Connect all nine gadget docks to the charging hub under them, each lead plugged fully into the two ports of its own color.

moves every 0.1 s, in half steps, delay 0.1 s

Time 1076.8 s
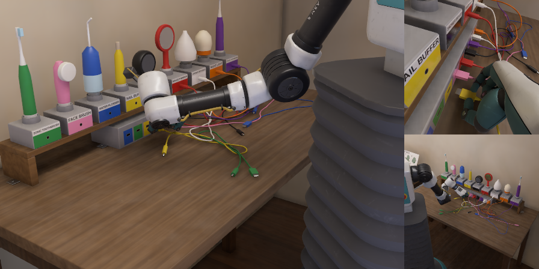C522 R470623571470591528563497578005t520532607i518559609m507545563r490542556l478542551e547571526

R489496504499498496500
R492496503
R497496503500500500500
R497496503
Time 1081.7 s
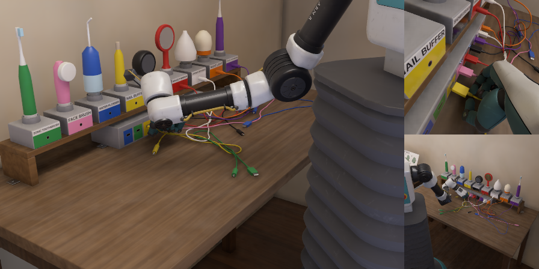C522 R470625570467591524558500582002t517531606i519554608m506543574r490540566l478539560e551573527

R494496502t501508498i501497497m500500498r500500498l501501498
Rt501511496i502494495m500500497r500500497l501500497
Rt501509496m500500497l501500497
Ri501492496m500500497r500500497l501500497
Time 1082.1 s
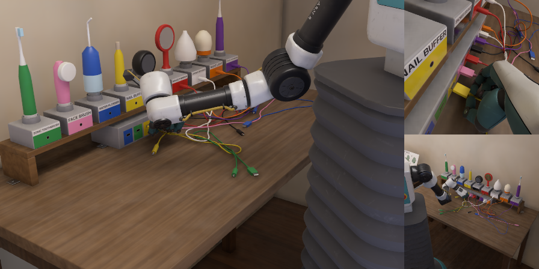C522 R470626570467591524558500582000t518536605i520553606m506543572r490540564l479539557e550572527

R494494500t500507497m500500497r500500497
Rm500500497l500500498
Rt500507497m500500497r500500497l500500498
Rm500500497l500500498
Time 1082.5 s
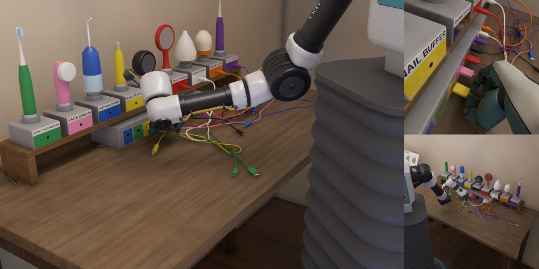C522 R470625570467591524558500581000t518537605i520552607m506543568r490540560l479539554e550572527

R494494502t501510495i501489494m500500497r500501497l500501498
R496494506t501511494m500500497l500501498
R495492508i502488493
R490492508t501512494m500501498r499501498l500501499
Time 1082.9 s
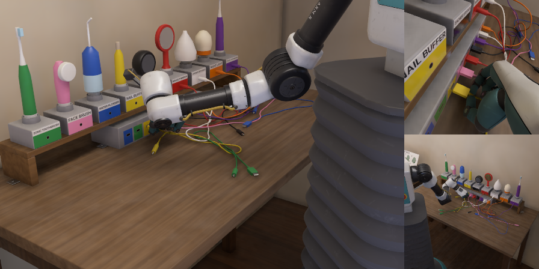C522 R470625571467591524558500581000t518537605i520552607m506543565r490541558l479540552e550572527

R484492508l500501499
R479492508
R477492508m500501499r500502499l500501499
hold
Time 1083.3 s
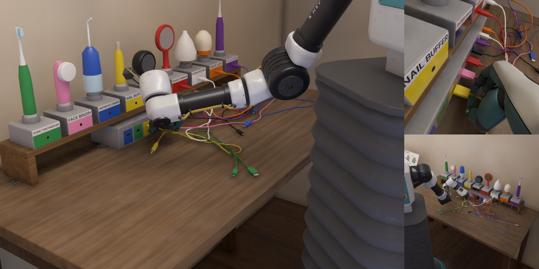C522 R469625572467591524558499581000t517538605i519552607m506545563r490542556l478541551e548572527

hold
R488492502
R492494501t502509496i502492495m500500502r500500502l500499501
R496496499t501502499i500500499m500497504r500497503l501497503
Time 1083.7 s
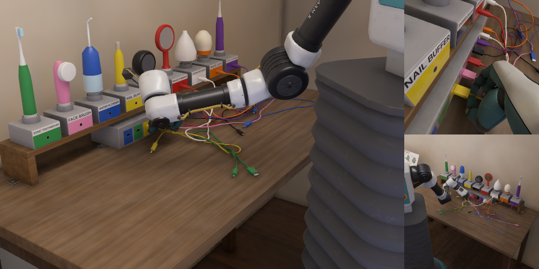C522 R469625572467591524558500581000t517538605i519552607m506545563r490543556l478542551e548572527

R497496499t501497501i499507501m500499509r500498508l501498507
R501494497t501496502i499508501m500499506r500499505l501498507
R505488496t501495502i499508501m500500504r500500503
R514474493i499506501m500500502r500500502l500500503
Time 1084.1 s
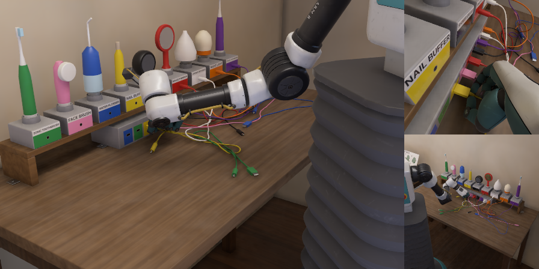C522 R469625572467591524558500582001t517535606i518559608m506543570r490541563l479539557e549572528

R525458482t501497501i500501500m500500502r500500502
R540442468500492500500t500499500i500499500m500500502r500500502
R552436455500482500500t499495500i499505500m500500502r500500502
R552452451500464500500t499493501i499507500m500500502
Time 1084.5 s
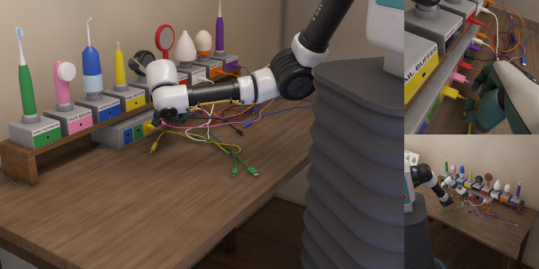C522 R476615566465591522553500585006t518531607i518562608m506543572r490541565l478539559e559574532

R545474449500450500500i499506500r500499501
R538492452500440500500t500497500
R534498453501440502500t500499499
R532500454501440502500
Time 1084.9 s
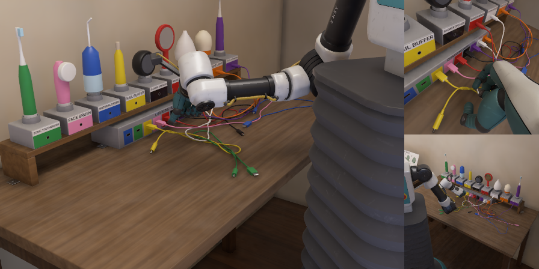C522 R483612557460591510523500597015t517525607i517568608m506543574r490540566l478539560e574574537

R531500452501440502500
R531500452500440500500
R530500455498440501500
R530500455498440501500
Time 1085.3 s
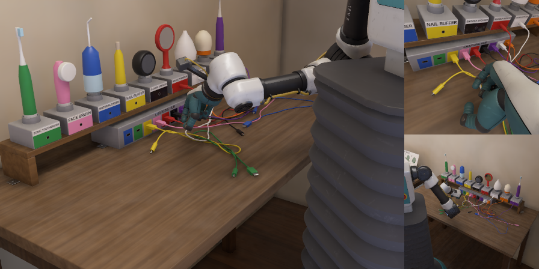C522 R489612547459591493481499598015t517525607i517568608m506543574r490540566l478539560e591570544

R530500453499440503500
R528500454499442503500
R527500452498440501500
R527500452498440501500
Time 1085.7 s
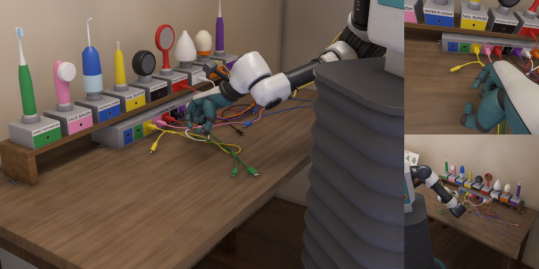C522 R496613538464590476443499582015t517525607i517568608m506543574r490540566l478539560e602560554

R525500452498440501500
R527502452498440501500
R526500450498440501500
R523500453498444501500
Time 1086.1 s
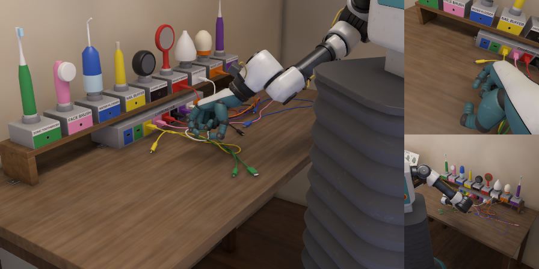C522 R503613526479590462412499547015t517525607i517568608m506543574r490540566l478539560e603544568

R520500456498448501500
R517500464498458501500
R511500472499470498500
R505500483500482500500
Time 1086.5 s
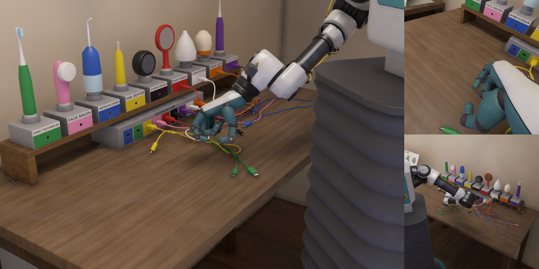C522 R507613519492590456402500518015t517525607i517568608m506543574r490540566l478539560e600539572

R501498491
hold
hold
hold
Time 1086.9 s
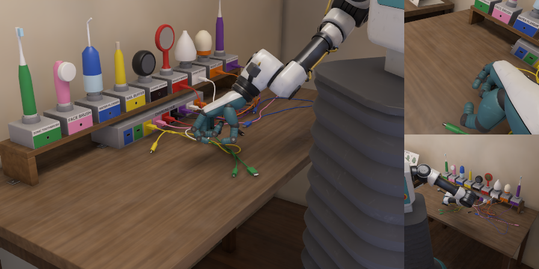C522 R508613519493589456401499515015t517525607i517568608m506543574r490540566l478539560e600538572

hold
R497500497
hold
R496500495
hold
R499498496499500498500
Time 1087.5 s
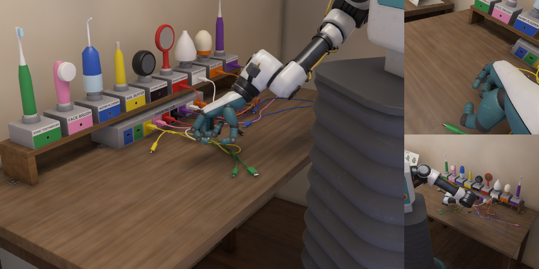C522 R508614519493590456401499515015t517525607i517568608m506543574r490540566l478539560e600539572

hold
hold
B498499500
B492494500
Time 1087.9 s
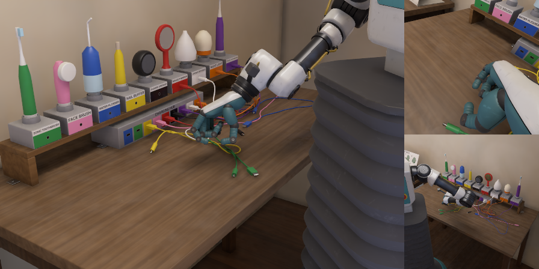C522 R508614519493589456401500515015t517525607i517568608m506543574r490540566l478539560e599539572

B484488499
B477483499
B474480498
B474480498
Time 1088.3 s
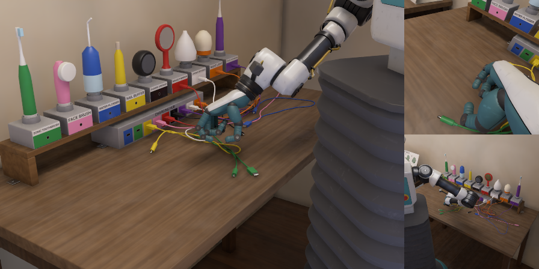C522 R513614526494589456401500515015t517525607i517568608m506543574r490540566l478539560e606538581

B478484499
B485489500
hold
hold
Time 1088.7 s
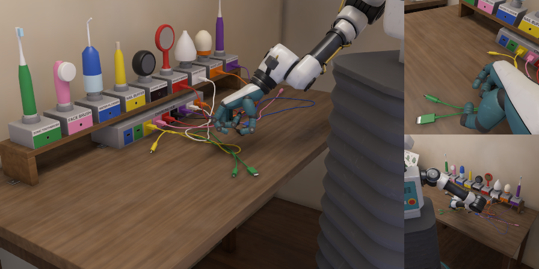C522 R521613535493589455401500515015t517525607i517568608m506543574r490540566l478539560e612539587

hold
R496502495
hold
hold
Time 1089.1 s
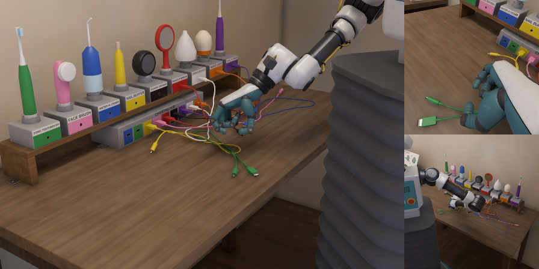C522 R519613533493590456401500515015t517525607i517568608m506543574r490540566l478539560e612539587

hold
R499498496
hold
hold
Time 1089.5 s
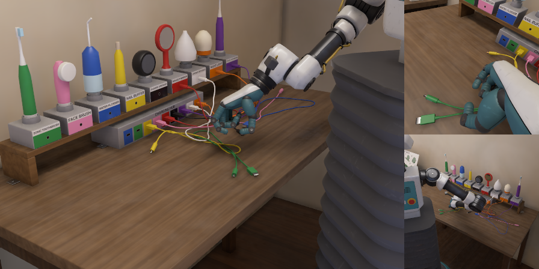C522 R520614534493589456401500515015t517525607i517568608m506543574r490540566l478539560e612539587

R503500486500486500500
R511500477500472500500
R516500464500458500500
R519502459500450500500
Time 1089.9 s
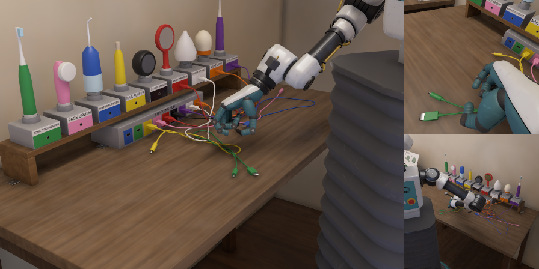C522 R522614531499589455400500503015t517525607i517568608m506543574r490540566l478539560e610538588

R518508457500450500500
R518516461500454500500
R514526469500466500500
R506536483
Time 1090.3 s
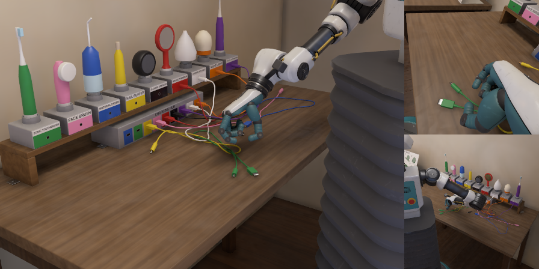C522 R526617524513589457404500470015t517525607i517568608m506543574r490540566l478539560e607541587

R502530493499494498500
R501514497
R499502498
hold
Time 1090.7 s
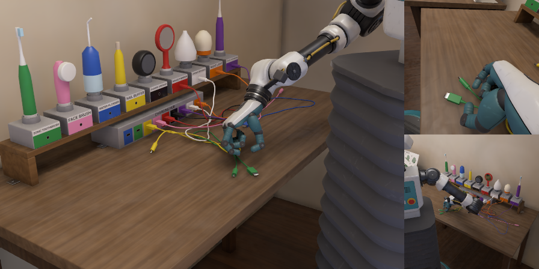C522 R527622523516589457406500466015t517525607i517568608m506543574r490540566l478539560e608546583

hold
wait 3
R499496498
hold
R499498498
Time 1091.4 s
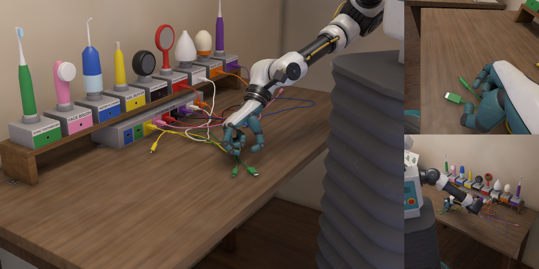C522 R527622523516589457406500466015t517525607i517568608m506543574r490540566l478539560e608546583

hold
R499498498
R494496500503502501500t500501499i500499499
R474494512505506502500t500505498i501495498m500500499r500500499l501500499
R454492526505512502500t500502499i500498499m500500501r500501500l501500500
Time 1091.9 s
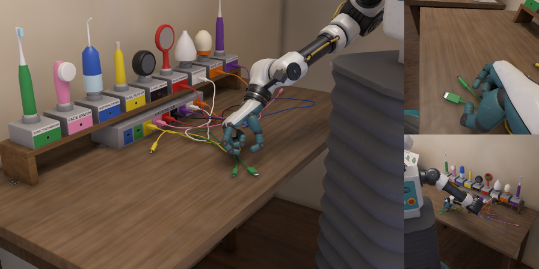C522 R526621523515589458406500467015t517526606i517568607m506543574r490540566l478539560e608546583

R433490538510518503500t501506498i501495498m500500499r500501499l500500499
R417488548511522502500t500499501i500501501m500500501r500500501l500500501
R410486551514522503500
R411486552514522503500
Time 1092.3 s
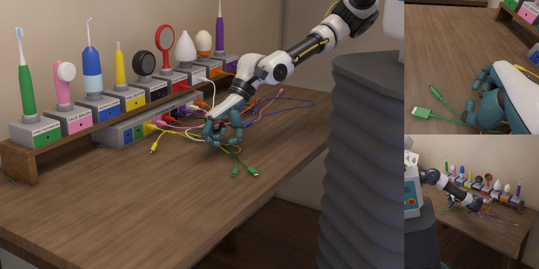C522 R510619534508593463402500481010t517529606i518565607m506543574r490540566l479539560e601548583

R412486550514522503500
R410486551513524501500
R410486551513524501500
R410486551515524501500
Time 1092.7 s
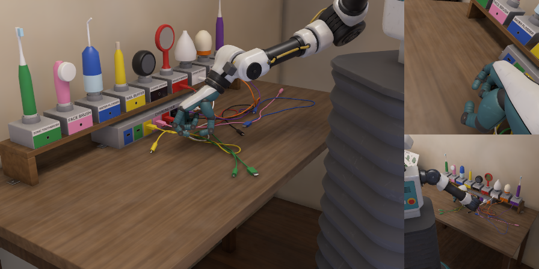C522 R493617543502595470400500495012t517528606i518566607m506543574r490540566l479539560e594552581

R410486551515522501500
R413490547515522501500
R419500545513520500500
R433514538511518500500
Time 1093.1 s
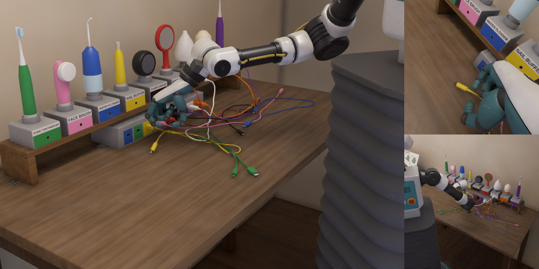C522 R475616554498598479401500510012t517528606i518566607m506543574r490540566l479539560e583560573

R461528521
R489532504504504500500
R501522497
hold
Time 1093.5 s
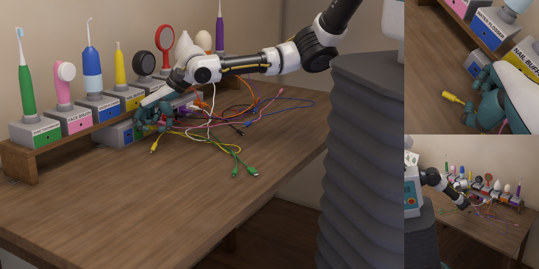C522 R468622558497598483401500517012t517528606i518566607m506543574r490540566l479539560e574566563

hold
hold
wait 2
R502496499
hold
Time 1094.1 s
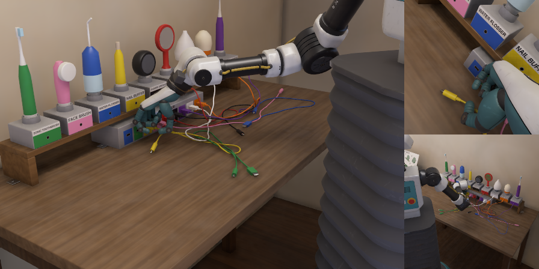C522 R468622559497599483401500517012t517528606i518566607m506543574r490540566l479539560e575566563

R502494499
hold
hold
hold
R504510482500510500500
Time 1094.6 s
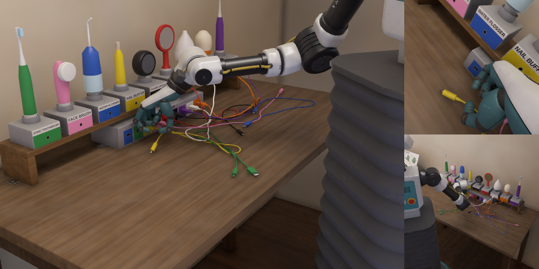C522 R468622559497599483401500517012t517528606i518566607m506543574r490540566l479539560e575566563

R505524466500518500500
R505532462499518498500
R503532473499512498500
R501528485500506500500
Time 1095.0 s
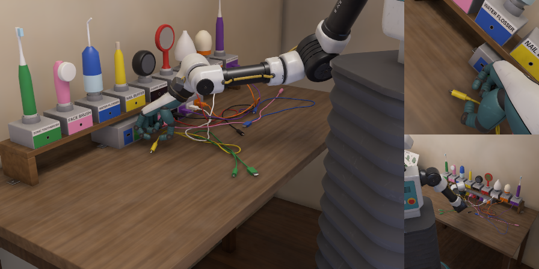C522 R469627553496598483404500526012t517528606i518566607m506543574r490540566l479539560e575572554

R500522496
R500512500
hold
hold
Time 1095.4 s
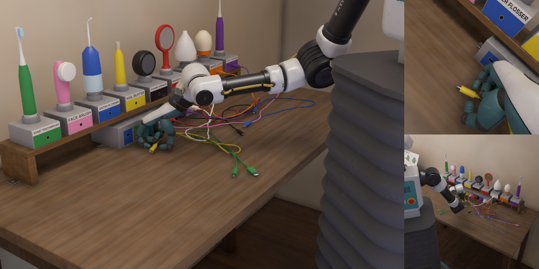C522 R469631553495598483404500528012t517527606i518566607m506543574r490540566l479539560e575573552

hold
R501498497t500505500i500495500
hold
hold
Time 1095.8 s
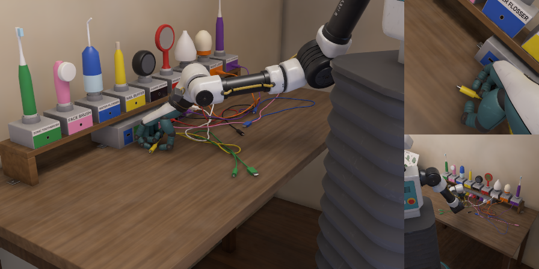C522 R469631553495598483404500528011t517528606i518566608m506543574r490540566l479539560e575573552

R501500497i500495500
hold
Rt500501500i500495500
Rt500503500i500495500
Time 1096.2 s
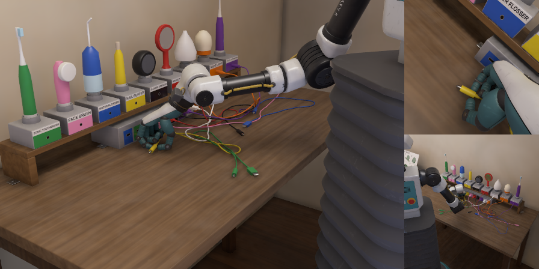C522 R469631552495598483404500528003t517532606i518559608m506543574r490540566l479539560e575573552

hold
Rt500499500i500499500
R502498499t501503498i501496498m500500499r500500499l500500499
Rt501507497i501493496m500500497r500500497l500500497
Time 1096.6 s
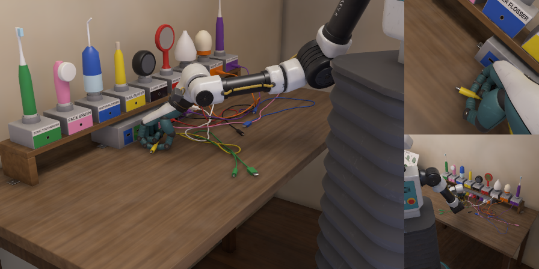C522 R469631552495598483404500528001t517534606i518557608m506543574r490540566l479539560e575573552

Rt502510496i502491495l501500497
R501498497t501509496m500500497r500500497
Rt501506498i501494498m500500497r500500497l501501497
Rt500503499i500496499m500500497r500500497
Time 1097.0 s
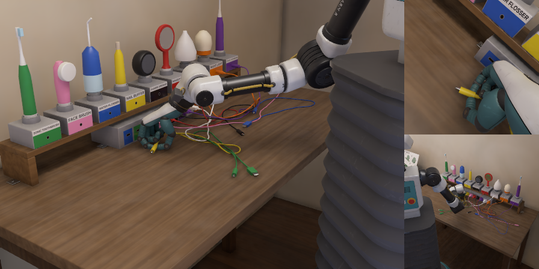C522 R469631552495598483404500528000t518535605i519555607m506543571r490540563l479539557e575573552

R499500498m500500497r500500497
Rt501504498m500500497r500500497l500500498
Rt501506498i501495498m500500497l500500498
Ri501494497m500500497r500501497l500500498
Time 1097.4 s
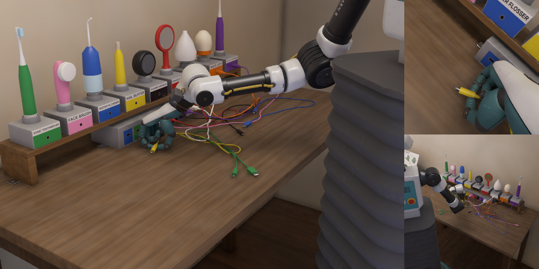C522 R469631552495598483404500528000t518535606i519555608m507543567r490540559l479540554e575573552

Rt501508497i502493496m500500497l500501498
R501500497i502492496m500501498
Rt501509496r499501499
Ri501491496m500501499l500501499
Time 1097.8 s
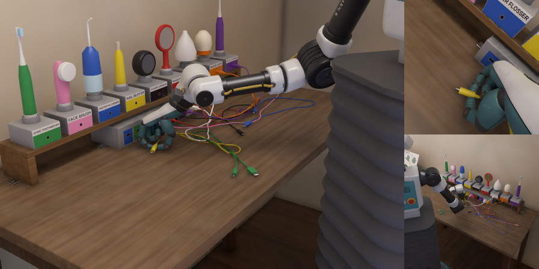C522 R469631552495598483404500528000t518535606i520555607m507543564r491541557l479541552e575573552

Rm500501499
Rt501504498i500496498
Rt501500500i499500500m500499501r501500500l500499501
Rt500497500i499503500m500499501
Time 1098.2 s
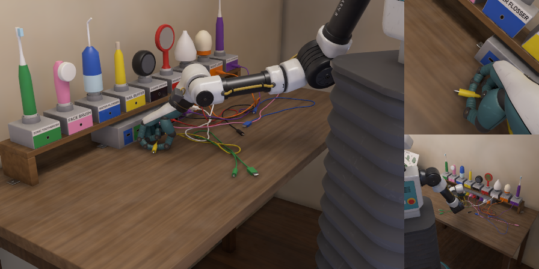C522 R469631552495598483404500528000t517535606i521555608m507545563r490541557l478542551e575573552

Rt500495500i499504500
R500500500t500493502i499508500m500500503r500499502l500500502
R500498500t500493502i498509501m500500506r499499504l500500503
Rt500494501i498509500m500499507l500499503
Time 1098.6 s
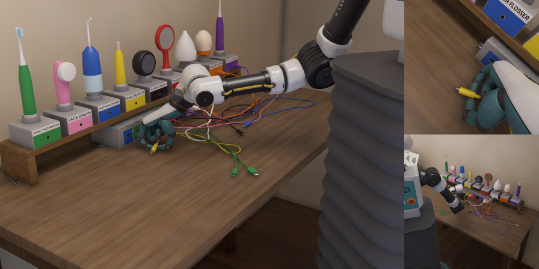C522 R469631552495598483404500528007t517530606i520561607m507544565r491541558l478541553e575573552

R501500497500502500500t500495501i498503500m500500506r500500506
R501498497t500498500i499500500m500500505r500500506l501499505
R501494497t500504500i500495499m500501502r500500504l501499503
R502492499t500508498i501492497m500500498r500501499l501500500
